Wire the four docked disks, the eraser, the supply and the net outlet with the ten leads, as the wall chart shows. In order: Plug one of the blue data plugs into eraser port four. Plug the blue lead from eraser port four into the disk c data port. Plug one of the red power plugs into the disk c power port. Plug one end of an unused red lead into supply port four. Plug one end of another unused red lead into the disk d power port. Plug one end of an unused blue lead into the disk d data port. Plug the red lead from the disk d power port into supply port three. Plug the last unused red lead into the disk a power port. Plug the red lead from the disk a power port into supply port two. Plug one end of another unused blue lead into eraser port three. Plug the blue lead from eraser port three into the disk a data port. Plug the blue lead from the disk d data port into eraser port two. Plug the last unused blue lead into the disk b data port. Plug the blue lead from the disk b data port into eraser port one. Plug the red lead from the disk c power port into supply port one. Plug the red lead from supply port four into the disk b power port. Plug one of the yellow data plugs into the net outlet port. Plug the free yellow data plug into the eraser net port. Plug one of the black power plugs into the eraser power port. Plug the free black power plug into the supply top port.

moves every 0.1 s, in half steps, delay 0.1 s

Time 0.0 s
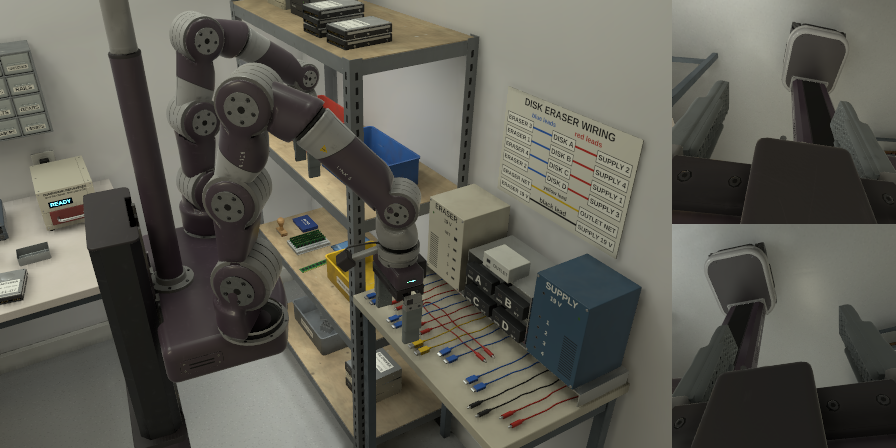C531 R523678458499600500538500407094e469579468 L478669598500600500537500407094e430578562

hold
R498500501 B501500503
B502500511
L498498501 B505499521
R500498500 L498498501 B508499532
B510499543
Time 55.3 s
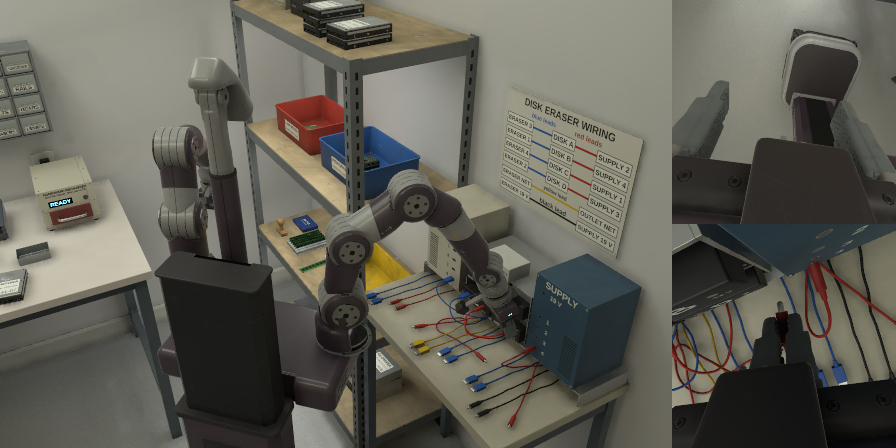C531 R601762545534593515533504406009e536655531 L412728622500600500595500470094e409638563

R502530503498476492500
hold
hold
R497498499500498500500
R497498499
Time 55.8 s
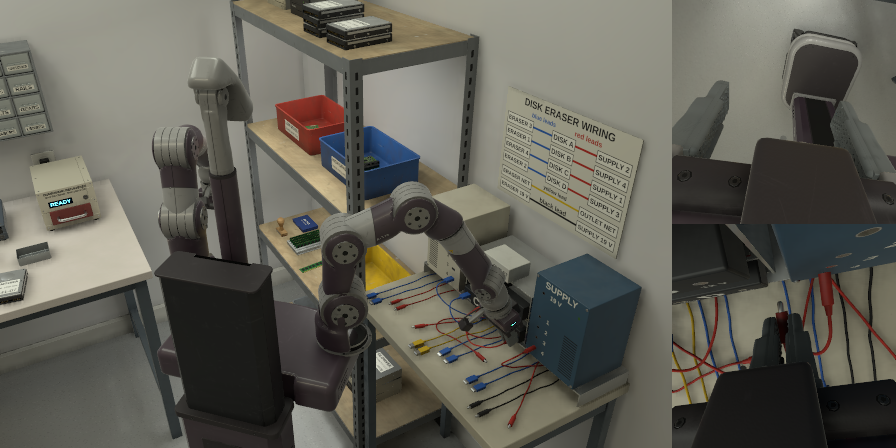C531 R601768545535592519547500412009e537661530 L412728622500600500595500470094e409638563

hold
hold
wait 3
R492506521498500501500
R487516540
R490520546499500503500
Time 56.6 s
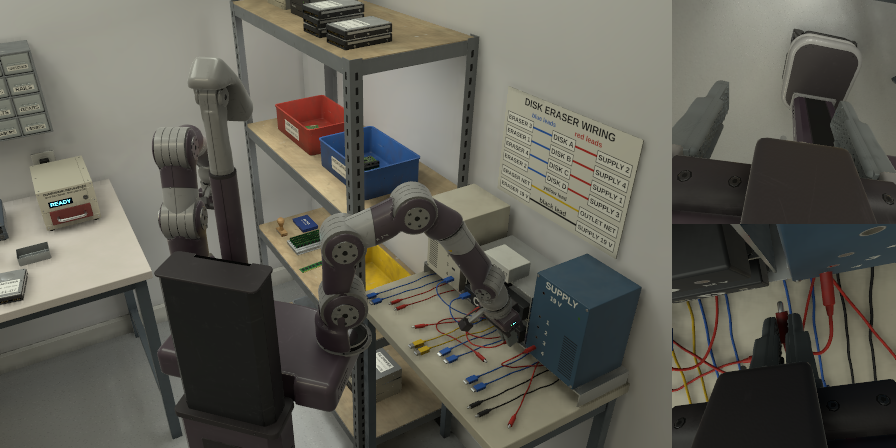C531 R601768546535592519547500412009e537661530 L412728622500600500595500470094e409638563

R496514537
R504506523
R507500512500500500500
R509498507
R510498506
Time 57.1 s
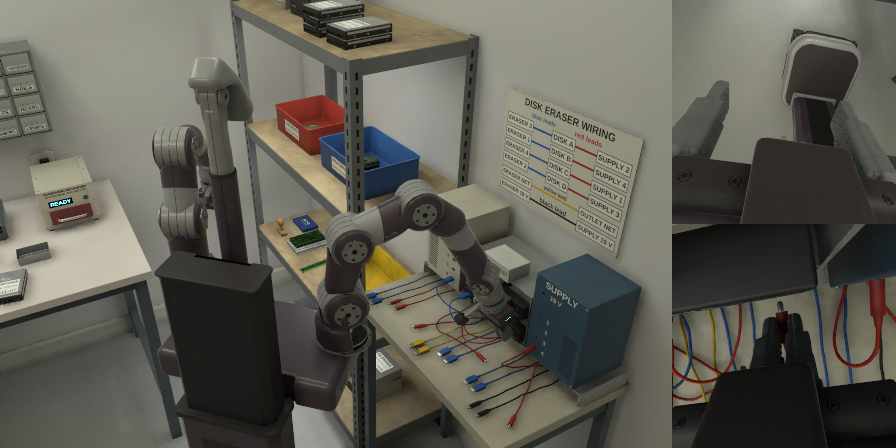C531 R600772554533592518547500412009e540663535 L412728622500600500595500470094e409638563

R514498508501500497500
R519498512
R523498515504500495500
R528498516505498492500
R525498515
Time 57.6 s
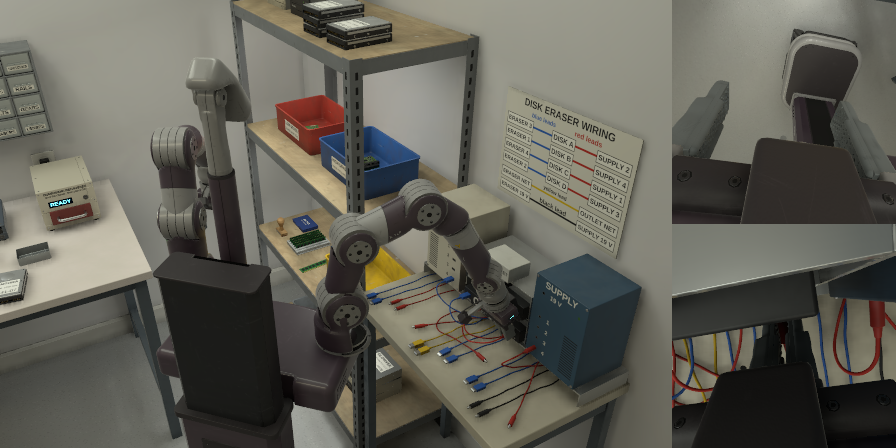C531 R603772555534592518547500411009e543663536 L412728622500600500595500470094e409638563

hold
hold
R508496505501500497500
R495496499498500501500
R492496498
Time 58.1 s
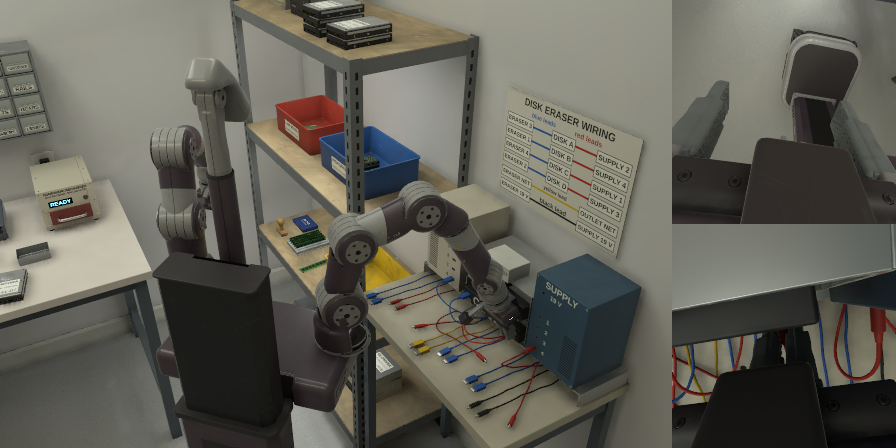C531 R603772556535592519547500412009e542664536 L412728622500600500595500470094e409638563

hold
R493496500501498502500
hold
hold
R497498499500500500500
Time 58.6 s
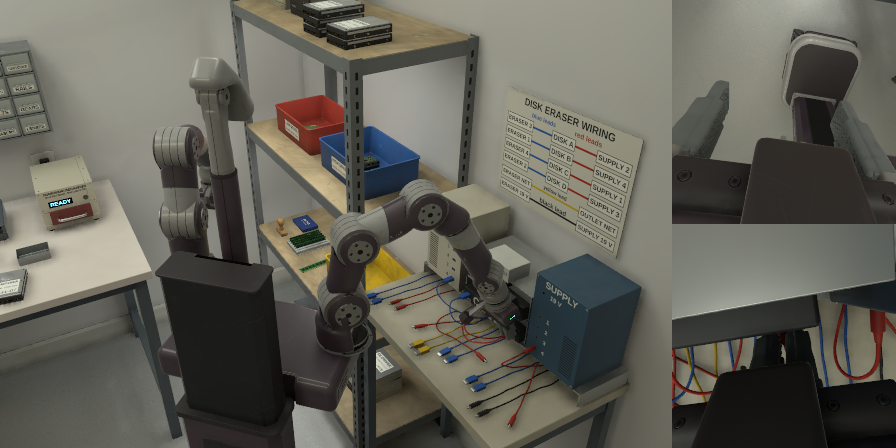C531 R603772556534592518547500412009e542663536 L412728622500600500595500470094e409638563

hold
hold
hold
R497498499
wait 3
R499498498500500500513
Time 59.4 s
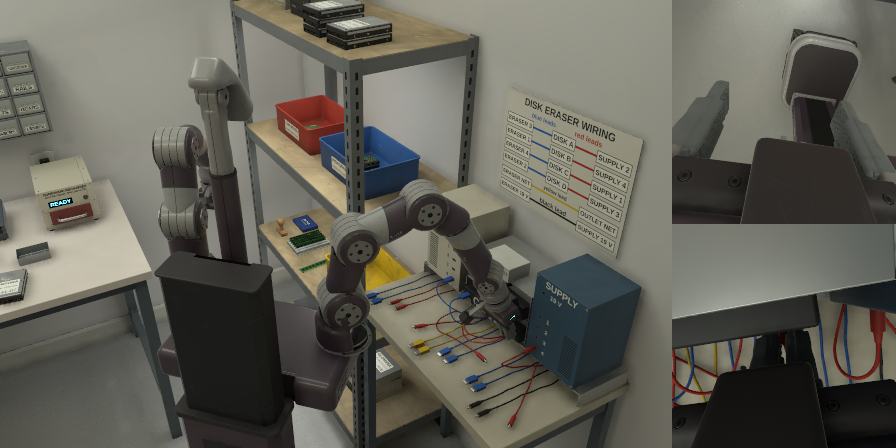C531 R603772556534592518547500412009e543663536 L412728622500600500595500470094e409638563

hold
hold
R489482497501506502500
R473456490506516506500
R466446485510538513500
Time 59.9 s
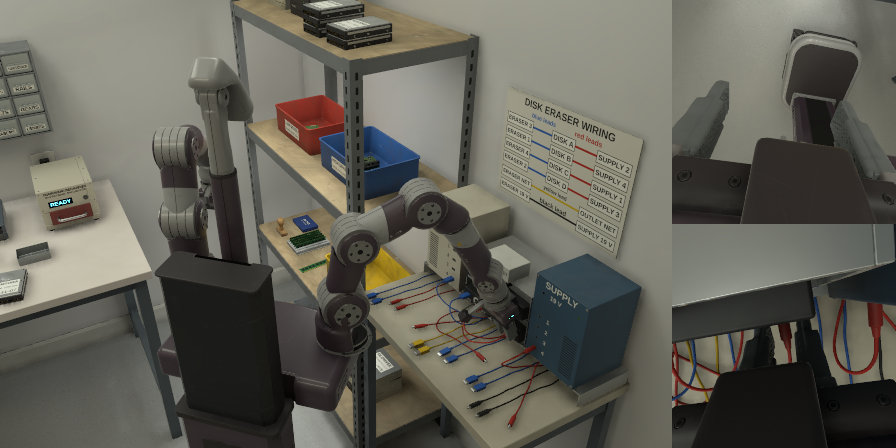C531 R602770555533593518544501410022e542662536 L412728622500600500595500470094e409638563

R464454482516564523500
R463466485519582528500
R463472485520590530500
R461480488517588529500
R457484491514588531500
